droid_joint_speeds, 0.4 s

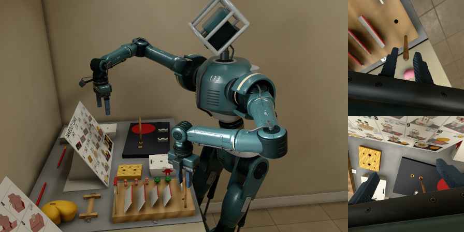R joints 125 55 -126 94 -71 83 -149, 478 -336 274, 0 1 -100, 1 -100 -1, 110. L joints 81 60 -91 121 -96 85 -96, 371 229 147, -4 -2 -100, -38 93 0, 30. Torso joints 437. Base. Camera 898 1112 836, -45 -81 -38, -87 49 -2

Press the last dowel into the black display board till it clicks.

[0.00, 0.00, 0.00, 0.00, 0.00, 0.00, 0.00, 0.00, -0.16, -0.03, -0.08, -0.06, -0.18, -0.15, 0.00, 0.73, 0.000, 0.000, 0.000, 0.000]
